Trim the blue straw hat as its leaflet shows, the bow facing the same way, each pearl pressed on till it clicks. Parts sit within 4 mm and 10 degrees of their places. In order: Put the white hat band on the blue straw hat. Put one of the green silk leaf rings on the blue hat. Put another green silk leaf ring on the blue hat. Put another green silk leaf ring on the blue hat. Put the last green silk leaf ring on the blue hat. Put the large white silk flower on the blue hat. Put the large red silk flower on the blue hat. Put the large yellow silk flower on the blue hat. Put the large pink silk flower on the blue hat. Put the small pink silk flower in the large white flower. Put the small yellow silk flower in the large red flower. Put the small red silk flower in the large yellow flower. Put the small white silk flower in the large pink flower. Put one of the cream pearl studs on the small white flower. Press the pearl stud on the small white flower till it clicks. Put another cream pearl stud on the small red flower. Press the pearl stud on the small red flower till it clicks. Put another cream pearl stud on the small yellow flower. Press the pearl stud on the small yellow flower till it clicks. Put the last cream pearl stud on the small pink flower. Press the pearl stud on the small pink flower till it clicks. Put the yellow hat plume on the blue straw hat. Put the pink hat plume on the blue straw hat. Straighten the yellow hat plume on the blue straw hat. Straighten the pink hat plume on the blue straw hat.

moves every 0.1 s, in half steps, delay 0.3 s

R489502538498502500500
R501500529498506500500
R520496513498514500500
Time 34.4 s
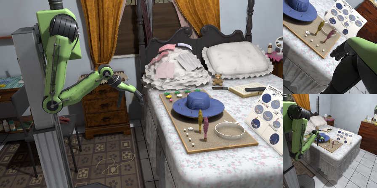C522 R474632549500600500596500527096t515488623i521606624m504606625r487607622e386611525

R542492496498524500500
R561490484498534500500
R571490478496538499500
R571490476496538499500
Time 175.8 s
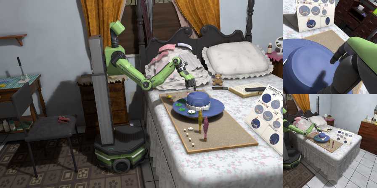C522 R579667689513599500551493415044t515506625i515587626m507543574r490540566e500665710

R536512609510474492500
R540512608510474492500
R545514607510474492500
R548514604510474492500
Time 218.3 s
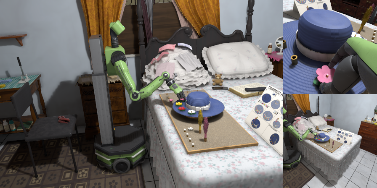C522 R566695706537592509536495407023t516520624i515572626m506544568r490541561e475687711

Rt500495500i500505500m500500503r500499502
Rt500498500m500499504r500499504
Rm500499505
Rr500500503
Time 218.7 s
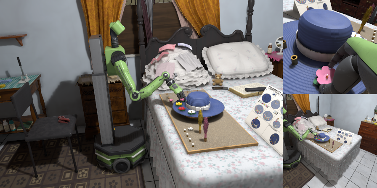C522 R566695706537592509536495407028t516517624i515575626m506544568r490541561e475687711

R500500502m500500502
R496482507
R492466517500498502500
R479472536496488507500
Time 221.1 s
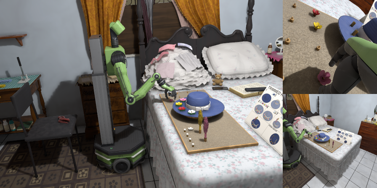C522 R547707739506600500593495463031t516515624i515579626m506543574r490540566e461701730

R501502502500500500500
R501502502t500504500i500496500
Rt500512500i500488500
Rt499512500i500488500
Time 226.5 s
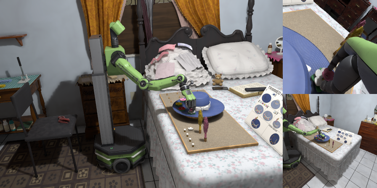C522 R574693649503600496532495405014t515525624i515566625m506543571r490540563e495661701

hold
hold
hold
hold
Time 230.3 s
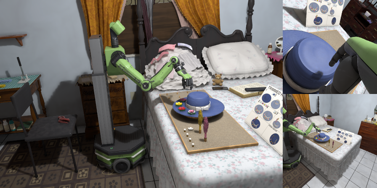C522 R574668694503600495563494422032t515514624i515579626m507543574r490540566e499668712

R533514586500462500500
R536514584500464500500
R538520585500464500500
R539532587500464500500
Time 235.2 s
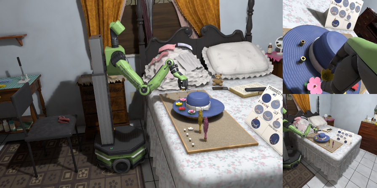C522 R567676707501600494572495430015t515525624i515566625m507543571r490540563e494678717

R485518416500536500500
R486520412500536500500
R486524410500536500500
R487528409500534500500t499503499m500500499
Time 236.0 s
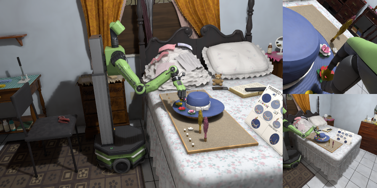C522 R560684673498600495527495404015t515525624i515566625m507543570r490540563e487671702

hold
R498502500
hold
hold
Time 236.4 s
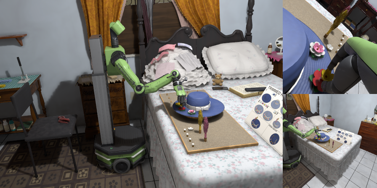C522 R559690665498600495518495402015t514525624i515566625m507543570r490540563e486670699

hold
R500508500
R500512500
R500512502
hold
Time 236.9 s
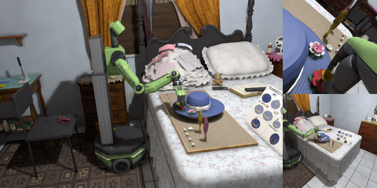C522 R559690665498600494518495402015t514525624i515566625m507543570r490540563e486670699

hold
hold
R502502500
R502506500
R502512500500498500500
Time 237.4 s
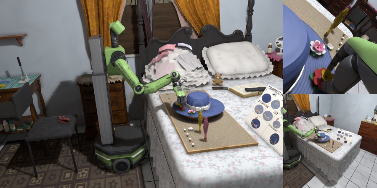C522 R559691665498600494518495402015t514525624i515566625m507543570r490540563e485670699

R502518500
R500514500t501503500
R500508500
hold
hold
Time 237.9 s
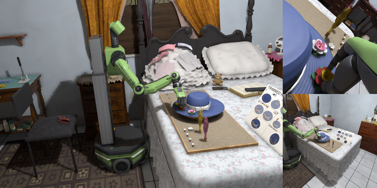C522 R559693665498600494519495402015t514525624i515566625m507543570r490540563e485671700

Rt500502500i500498500
Rt500501500i500499500
Rt500499500i500501500
Rt500498500i500502500
Rt500496500i500504500
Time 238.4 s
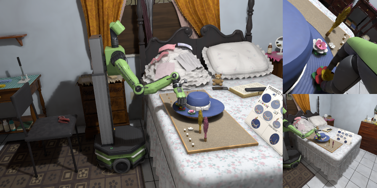C522 R559693665498600494519495402015t515525624i515566625m507543570r490540563e485671700

Rt500495500i500505500
Rt500488500i500513500m500500502r500500501
Rt500492500i500510500r500500502
Ri500506500m500500503r500500503
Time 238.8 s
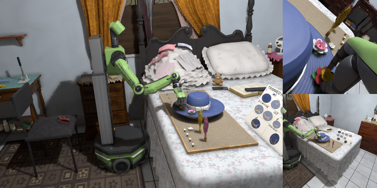C522 R559693665498600494519495402017t515524624i515568626m507543570r490540563e485671700

Rm500500503
R500498500
R502476500
R503448503
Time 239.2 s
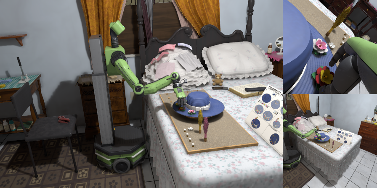C522 R559694665498600494519495402032t515514624i515579626m507543573r490540565e485671700

R507420512500496498500
R513408522501490496500
R527412541501480494500
R540426559502472492500
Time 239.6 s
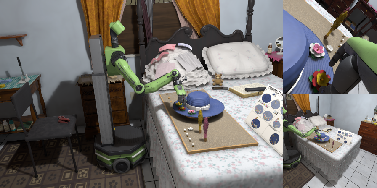C522 R559687666498600494519495402033t515514624i515579626m507543574r490540566e486669699

R551450573504468491500
R557470583504468491500
R559488588507468489500
R561500590507472487500
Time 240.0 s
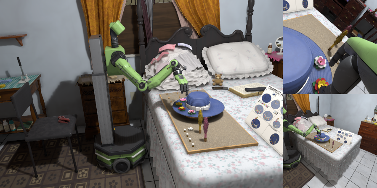C522 R566669675503600495534495406033t515514624i515579626m507543574r490540566e493665701

R563510591508474485500
R563514591509476486500
R563516589511478486500
R563518589511480486500
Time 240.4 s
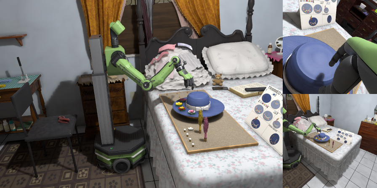C522 R578667693511599501553495415033t515514624i515579626m507543574r490540566e500666711

R563518591511480486500
R563518591511482486500
R561522588511482486500
R562528586511484488500
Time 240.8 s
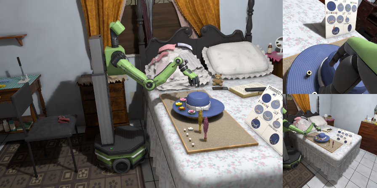C522 R592670711520597511565495424033t515514624i515579626m507543574r490540566e505669722

R558538584511484490500
R557550581511486490500
R549566573510488492500
R543580561508490494500
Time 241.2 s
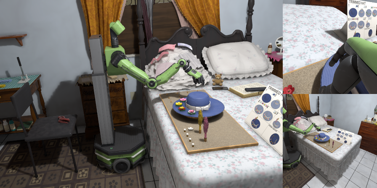C522 R605674729526594521573495432033t515514624i515579626m507543574r490540566e510670734

R533594545505492495500
R522602530505494495500
R511596515
R503586505
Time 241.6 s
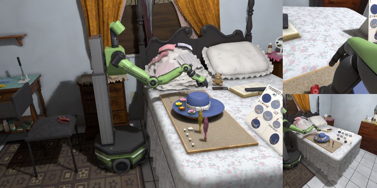C522 R615688743528591529579496439033t515514624i515579626m507543574r490540566e511670743

R502562500
R500546500500498500500
R500524498
R499512498
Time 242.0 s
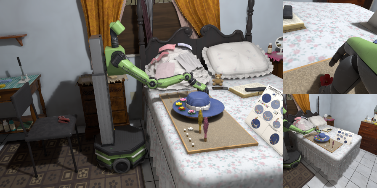C522 R617706746529590532580495440033t515514624i515579626m507543574r490540566e510673746

hold
R500502500500500500500
Rt500505500i500496500
Rt500513500i500488500
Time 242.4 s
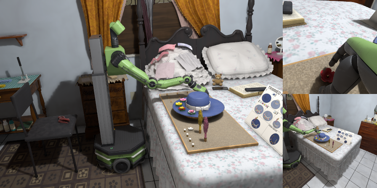C522 R617710746529591531580495441033t515514624i515579626m507543574r490540566e509674746

Ri500487500
Rt500511500i500486500
Rt500510500i500493500
Rt501501499i501496498m499500499r500500499
Rm500500498r500500498
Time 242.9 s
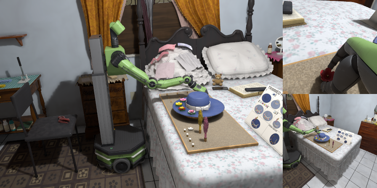C522 R617710746529591531580495441017t515524624i515569626m507543574r490540566e509674746

Rm500500497r500500497
Rt500502499
hold
hold
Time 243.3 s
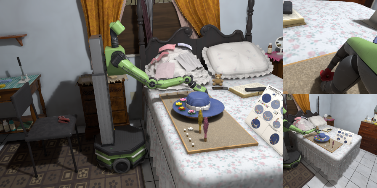C522 R617710746529591531580495441016t515524624i516567625m506543573r490540565e509674746

R500494500
R500484500
R497462497500502500500
R489442495500504500500
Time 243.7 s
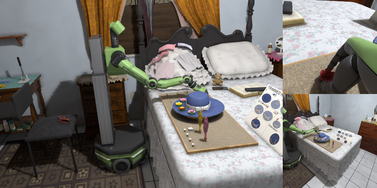C522 R617710746529591531580495441016t515524624i516567625m507543571r490540563e509674746

R471428485500506500500
R449428474500510500500
R427444462500514500500
R414464457500518500500
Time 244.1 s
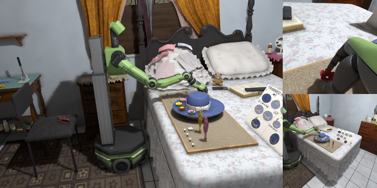C522 R615700745529590531579495439016t515524624i516566625m507543571r490540563e509674745

R409482452501520502500
R409492448501522502500
R410496444500524502500
R414498439500528502500
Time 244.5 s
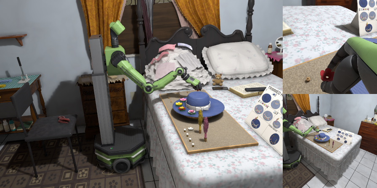C522 R600689737533590528572494431016t515524624i516566625m507543571r490540563e501681739

R419498432500532502500
R425498427500534500500
R433498425500536500500
R441498427500536502500
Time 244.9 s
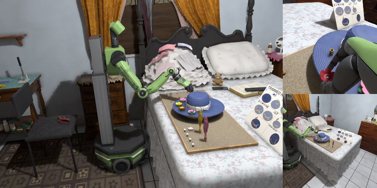C522 R582688726537590521559495419016t515524624i516566625m507543571r490540563e489687728

R451498427500536502500
R457498428500536502500
R459500429500536502500
R462502434500536500500
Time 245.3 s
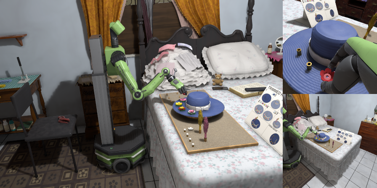C522 R569687711541590512537495407016t515524624i516566625m507543571r490540563e480687715

R463506438500534500500
R468510443500532500500
R476518455500524502500
R483524469500516502500
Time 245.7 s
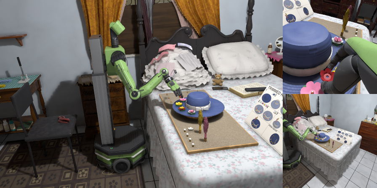C522 R561686696543590501513495401016t515524624i516566625m507543571r490540563e475683705

R490520483
R496510493500504500500
hold
R501500502500500500500
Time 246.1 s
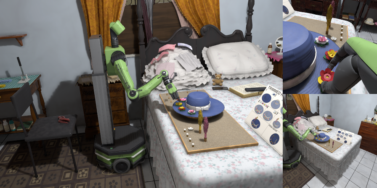C522 R556690688542591495498496400016t515524624i516566625m507543571r490540563e471681700

R501502502
R500508500
R499512496500502500500
R499510496
hold
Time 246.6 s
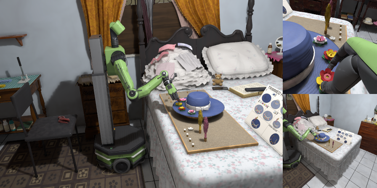C522 R556690688542591495497495400016t515524624i516566625m507543571r490540563e471681700

hold
R500502502
R500504502
R500512502500498500500
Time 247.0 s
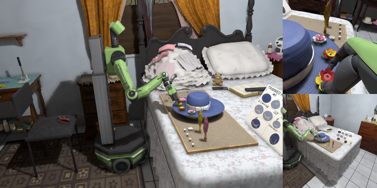C522 R555691687542591494496495400016t515524624i516566625m507543571r490540563e470681700

R500518500
R500516500500498500500
hold
R501504502
hold
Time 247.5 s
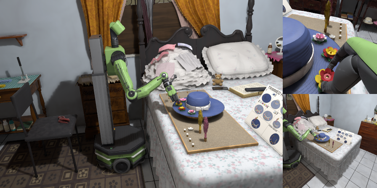C522 R555693687542591495497495400016t515524624i516566625m507543571r490540563e469681700

hold
hold
hold
hold
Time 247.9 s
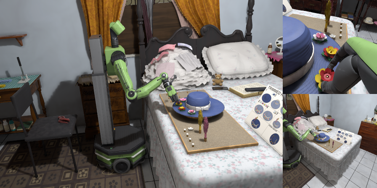C522 R555694687542591495497495400016t515524624i516566625m507543571r490540563e468681700

hold
Rt500501500i500499500
Rt500501500i500499500
Rt500498500i500502500
Rt500497500i500503500
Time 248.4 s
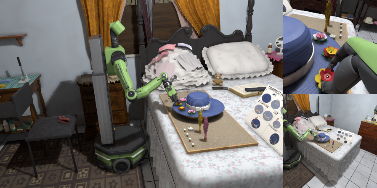C522 R555694687542591495497495400016t515524624i516566625m507543571r490540563e469681700

Rt500495500i500505500
Rt500491500i500510500m500500501r500500501
Rt500489500i500512500m500500502r500500502
Rt500494500i499508500
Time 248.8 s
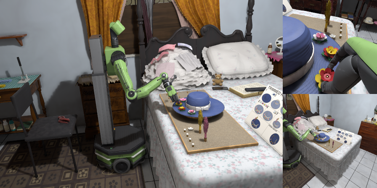C522 R555694687542591495497495400018t515523624i516568625m507543571r490540563e469681700

Ri499503501m500500502r500500502
hold
R503490505
R504470509
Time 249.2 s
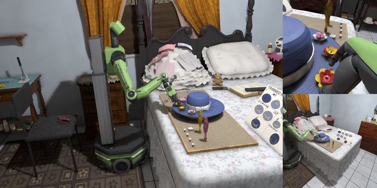C522 R555694687542591495497495400033t515513624i515580625m507543573r490540565e469681700

R510454527500492502500
R519452550499480504500
R528458564501470506500
R530466567500466508500
R529474562500464510500
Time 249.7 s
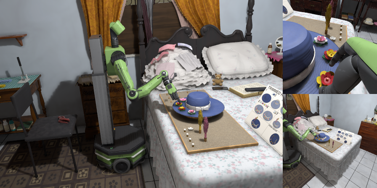C522 R556688689542591495499495400033t515514624i515579626m507543574r490540566e472681700

R527476560498466510500
R528478556497466512500
R528478554497466512500
R529480550495466511500
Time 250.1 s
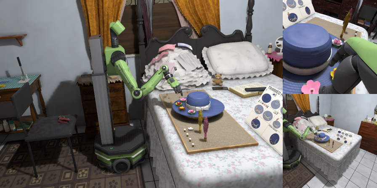C522 R561681702537593504522496403033t515514624i515579626m507543574r490540566e480682708

R530482548495466511500
R533482545495466511500
R533482543493466511500
R534482541494466509500
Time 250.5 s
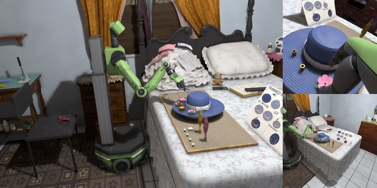C522 R567676713527596510545497411033t515514624i515579626m507543574r490540566e489681716

R534482539494466509500
R536482537492466508500
R536482537492466508500
R536482537492466508500
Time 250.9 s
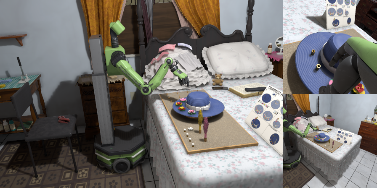C522 R573672721517598511565497424033t515514624i515579626m507543574r490540566e498679724

R539482536492466508500
R541482536490466506500
R541482536491466504500
R545480537491466504500
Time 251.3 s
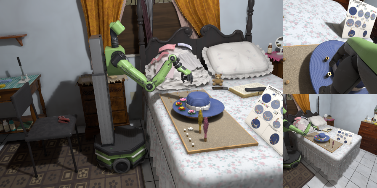C522 R580668729508599508582498442033t515514624i515579626m507543574r490540566e505674732

R548478540491466504500
R554476541491466504500
R561476545491466502500
R564474544494470501500
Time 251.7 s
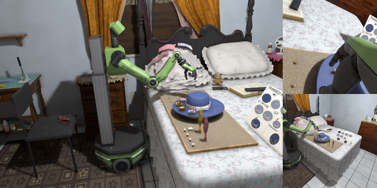C522 R589664736502600502593499464033t515514624i515579626m507543574r490540566e512667739

R556476540496478499500
R541482528498486500500
R521492515
R505500503500498498500
